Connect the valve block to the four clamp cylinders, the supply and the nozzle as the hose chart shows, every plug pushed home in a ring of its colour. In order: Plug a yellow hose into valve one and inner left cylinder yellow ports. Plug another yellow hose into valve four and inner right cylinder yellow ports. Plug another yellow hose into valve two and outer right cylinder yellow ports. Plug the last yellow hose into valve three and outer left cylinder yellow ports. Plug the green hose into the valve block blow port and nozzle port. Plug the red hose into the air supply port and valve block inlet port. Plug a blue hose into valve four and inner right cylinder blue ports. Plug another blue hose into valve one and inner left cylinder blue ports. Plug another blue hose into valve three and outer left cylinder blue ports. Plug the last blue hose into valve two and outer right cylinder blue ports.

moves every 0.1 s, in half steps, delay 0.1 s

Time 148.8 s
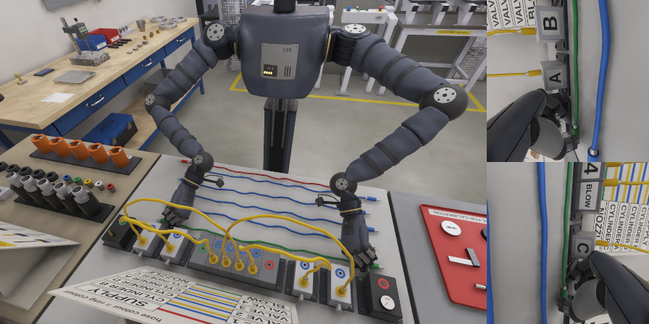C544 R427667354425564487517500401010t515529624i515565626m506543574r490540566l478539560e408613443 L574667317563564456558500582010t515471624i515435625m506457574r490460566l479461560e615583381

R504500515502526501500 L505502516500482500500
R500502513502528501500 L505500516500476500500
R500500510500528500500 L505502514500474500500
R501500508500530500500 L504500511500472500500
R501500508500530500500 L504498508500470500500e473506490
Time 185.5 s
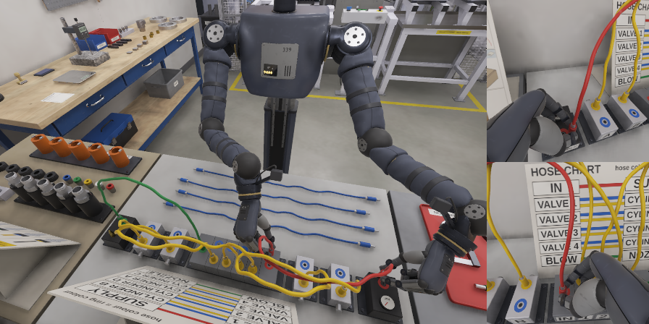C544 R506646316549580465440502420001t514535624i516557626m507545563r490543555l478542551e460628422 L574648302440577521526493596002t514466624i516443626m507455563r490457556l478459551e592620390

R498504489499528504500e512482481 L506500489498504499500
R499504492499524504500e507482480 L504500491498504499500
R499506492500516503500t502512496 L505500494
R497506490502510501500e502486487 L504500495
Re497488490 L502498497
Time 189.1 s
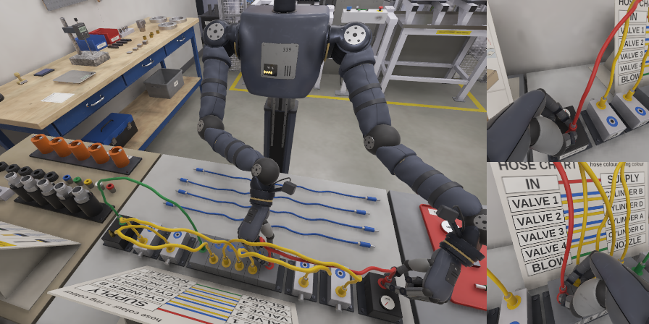C544 R505650313537581455423500436001t513535624i516556625m507545563r490543555l478542551e460622416 L576650300441578522528494596001t514465624i516443625m507455563r490457556l478459551e593616387

R501504498499500502500t505527488i505473486 L505508504490500513500i505526487
R501508498498500506500 L503510502492500511500t503473488
R501510498498500509500 L501512498494500505500
R501516498497500508500 L500518497496500502500
R500522497495500506500e496500499 L498522499496500502500
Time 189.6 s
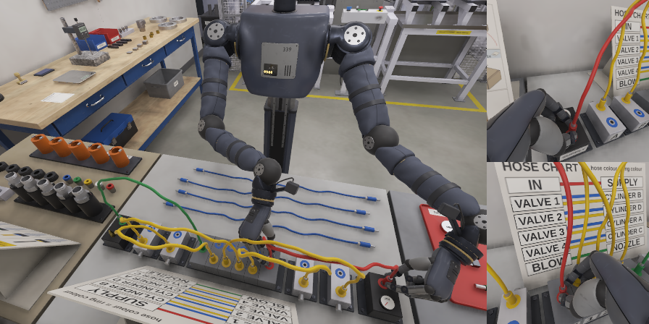C544 R505650313534582453424495436000t514535624i517556625m507545563r490543555l478542551e461623417 L576651300435574517529503596000t514464624i517443625m507455563r490457556l478459551e594618389

L498520499497500500500
hold
hold
hold
hold
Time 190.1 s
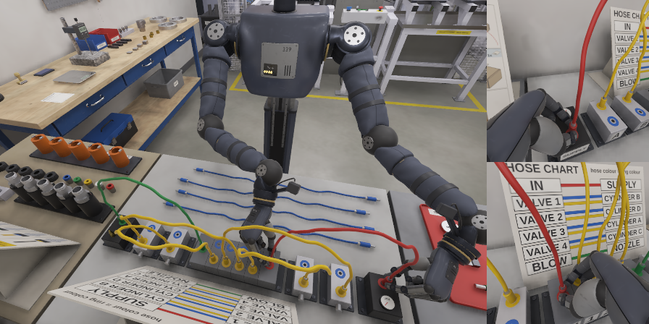C544 R505651313533581452424493436000t514535624i517556625m507545563r490543555l478542551e460622416 L576652300435574516528505596000t514464624i517443625m507455563r490457556l478459551e594619390

hold
hold
hold
hold
hold
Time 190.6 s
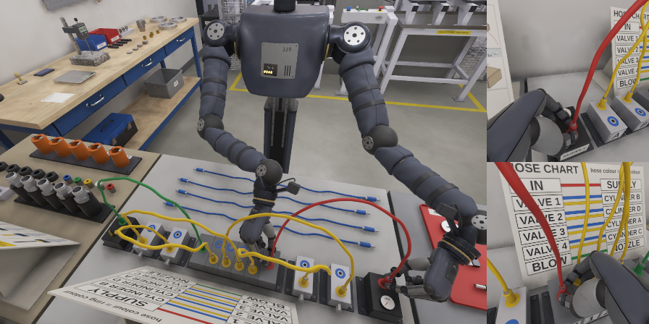C544 R505651313533581452424493436000t514535624i517556625m507545563r490543555l478542551e460622416 L576652300435574516528505596000t514464624i517443625m507455563r490457556l478459551e594619390

hold
R495506496507502498500t504523491i503477489 L495508496506500499500t502478491i504523489
R495498494509502494500t502510497i501490496 L495500496510500497500t501490497i501510496
R499490492506500495500t500499500i500501500 L497492498t501500500i500499500
R504480495502500497500t500498500i500502500 L496482502502502497500t501501500i501498500
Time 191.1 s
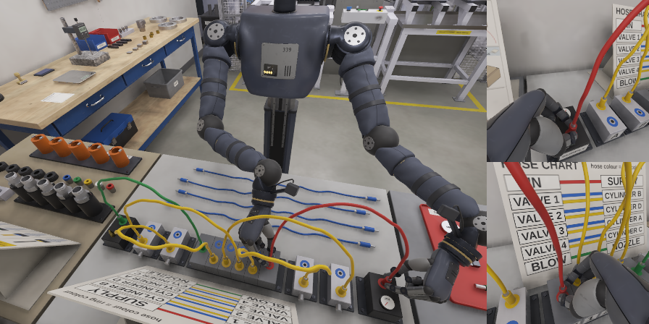C544 R505650312535582456423498436004t513533624i517558626m507545563r490543555l478542551e460621416 L576651300436575519529500596003t514467624i516442626m507455563r490457556l478459551e594618389

R506474499501500498500t500498500i500503500 L494472505500500497500t501502500i501497500
R504474501501500498500t501498500i500503500 L495470506t501502500i500498500
R503484500
Rt501499500i499502500m500499505r500499502l500499501 L500496500i499498500m500500502r500500503l501502502
Rt501500500m500498507r500498506l500498505 Lm500501507r500502506l500502505
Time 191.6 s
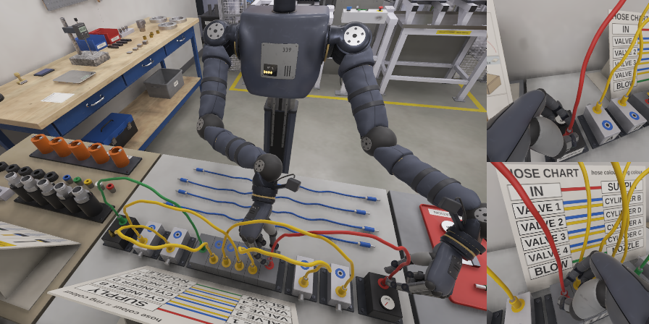C544 R506646312536582456423499436007t514531624i517561626m507544564r490543556l478541551e460620414 L575646301437575519528500596006t515469624i516439626m507455563r490457557l479459551e593619390

Ri499501500m500498507r500498504l500499504 Lm500501505r500501504l500501504
Rm500500504r500499506l500500504 Lm499501507r500503504l500500503
Ri499500500m499501504r500499505l501499504 Lm499500505r500502504
Rr500499505l501499504 Lm500500505l500500502
Rr500500502
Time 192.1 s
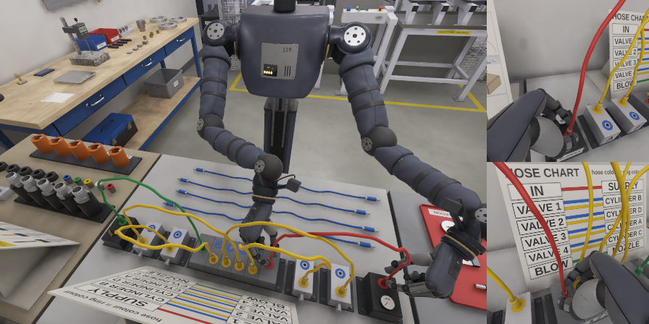C544 R506646312536582456423499436007t514531624i515562626m506544573r490540565l479539559e460620414 L575646301437575519528500596006t515469624i516438625m506457573r490460565l478461557e593619390

Rm500500502r500500501 Lr500499502l500500502
hold
Rt501504500i501495500 Lt500497500i500504500l501500502
R501498498t501505500e494492495 Lt500496500i500505500
Ri500494500e490488493 Li500505500
R500500497t500504500i500494500 L498500499t500496500i500505500
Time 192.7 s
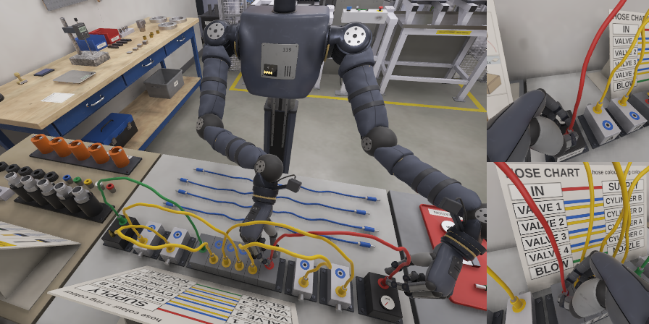C544 R506646312536582456423499436000t515535624i516557626m506543574r490540566l479539559e459618413 L575646301437575519528500596001t515465624i516442626m507457574r490459566l479461560e593619390

R498500499t500504500i501494500 Li500505500
R497500500t500504500i501493499 L501500498t500497501i501506500
R496502502t500504499e488496499 L501502498t500499500i500503499
R495510504498500503500t501511497i502487496m500500497r500500498l500500498e487498500 L502510497496500499500t501491498i502510497m500500499r500500498l500500499
R496516502496500505500t500513496i502486495r500500497l501500497 L502516497493500500500t501488496i502513496m500500497r500500497l500500497
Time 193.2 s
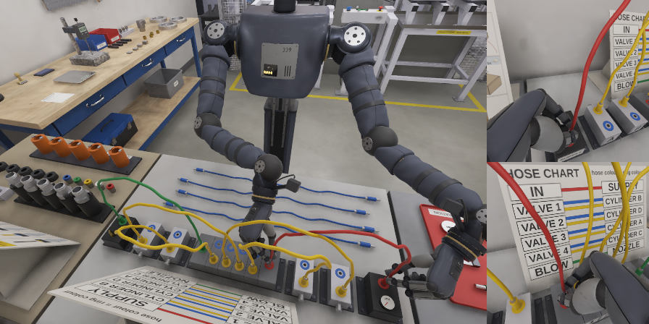C544 R505646312535582455423498436000t516536625i516553626m506544574r490540565l479539559e458618413 L576647300437576518528501596000t515464625i516446626m507456574r490459566l479461559e593619389

R499516502t500514496i502486495m500500497 L503514500496500502500t501487496i502514495
Rt501516495i503484494m500500497r500500497l501501497 L500514500t501485495i503516494m500500497r500500497l501500497
R500514497502500501500t501517494i503482493m500500497r500500497 Lt501482494i503518493m500500497r500500497
Rt501519493i503480492m500500497r500500497l500500498 Lt501480493i503520492m500500497r500500497l501499498
Rt500521491i501478490m500500497r500500497l500500498 Lt500479492i500521491m500500497r500500497l500500498
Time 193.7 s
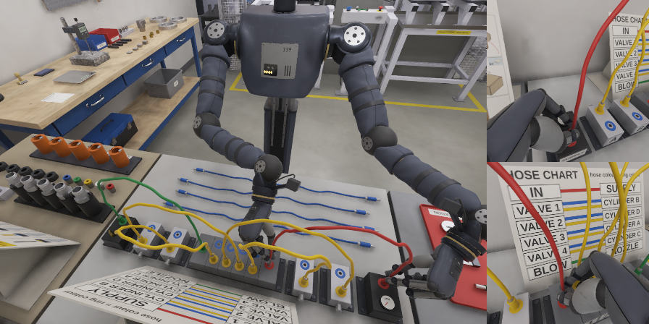C544 R505646312534582454423496436000t518537625i519552626m506544568r491540560l479540554e457618413 L576647300436575516528504596000t517463625i519448626m507456568r490460561l479460555e593619390

Rt499524490i500477489m500500497l500500498 Lt500476490i500523489m500500497l500500498
Rm500500497r500501498l500501498 Lm500500497r500500497l500500498
Rm500500497r499501498 Lm500500497l500499498
R500514497502500501500m500501498l500501499 L500514500r499499498
R500522497498500506500m500501498r500501499l500501499 L500522500496500499500m500499498l500499499
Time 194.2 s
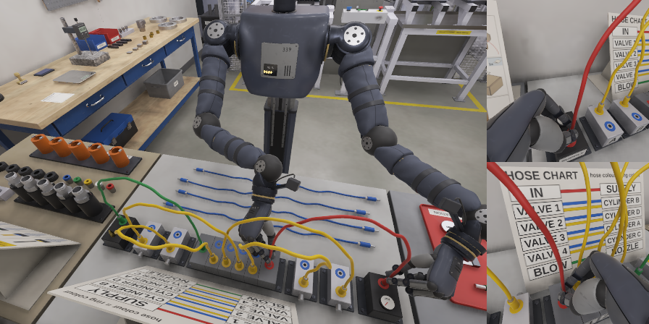C544 R505646312534582454423496436000t516537625i517552626m506544564r490541557l479541552e457618413 L576647300436575516528504596000t516463625i517448626m507456564r490459557l479459552e593619390

R500532497496500509500 L500532500490500503500
R500540500494500511500t502523491r500501499 L500540500489500502500m500499499r500499499l500499499
R498546499496500512500r499501499 L501546498492500501500
R501546496r499501499 L500546497496502499500
R500546493505502504500 L497544498r500498499
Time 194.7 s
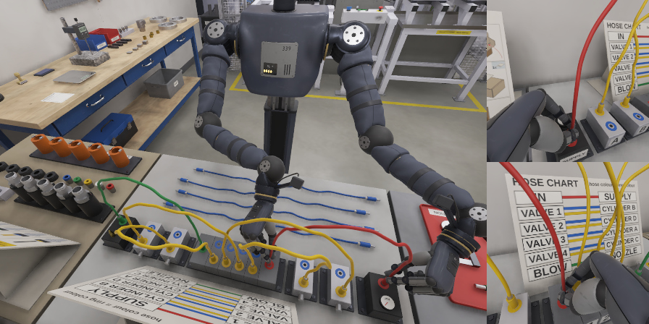C544 R506647313529580447425485436000t516537624i517552626m506545563r490542556l478542551e458619414 L576648301434574508528515595000t518462624i517447626m507455563r490458556l478458551e593622392

L495544496
R496544489 L495542494
R492542491 L498534489
R490536493 L501532488
R490536497 L504532491
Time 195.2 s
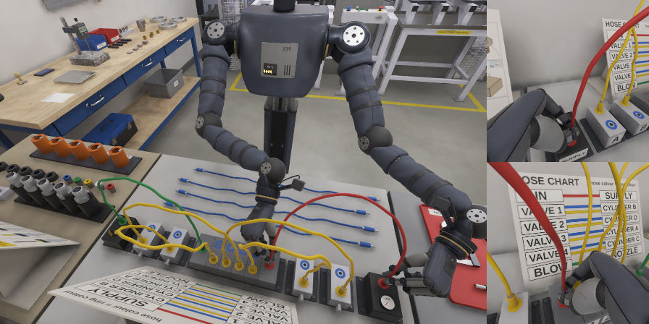C544 R506648313529580447424485436000t516537624i517552626m506545563r490542556l478542551e459620414 L576649300434575508529515595000t519461624i517447626m507455563r490457556l478458551e593622392

R491534498 L506530495
R494526495508502499500 L504522495508498496500
R495518494512502494500 L501514496514498495500
R495514494512502494500 L499510494512500497500
R495512494 L499508494508500496500
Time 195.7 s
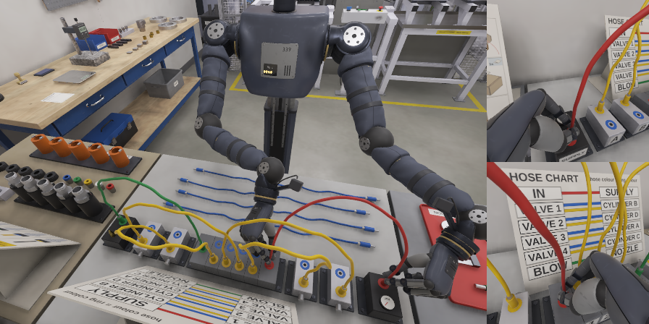C544 R505648312532581451424491436000t516537624i517552626m506545563r490542556l478542551e458619414 L575649300435575513529509595000t519461624i517448626m507455563r490457556l478458551e593621391

R495512496506500499500 L501508496
R497512498
R497512498
hold
hold
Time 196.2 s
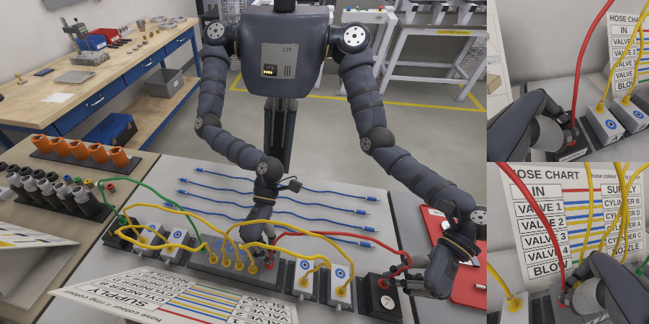C544 R505648312533582452424493436000t516537624i517552626m506545563r490542556l478542551e458619414 L575649300436575513529507596000t519461624i517448626m507455563r490457556l478458551e593621391

hold
hold
hold
hold
hold
